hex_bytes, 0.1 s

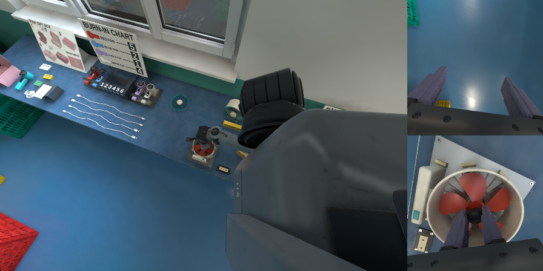R 1 940 292, 1 100 0, -22 0 97, 25. L -192 817 -402, -13 99 3, 50 4 86, 94. Base. Head -86 69. Camera 1016, 0 93 36, 100 0 0

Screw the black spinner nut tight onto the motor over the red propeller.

8008008008008008C3FF8800800800800800800000800800800800800
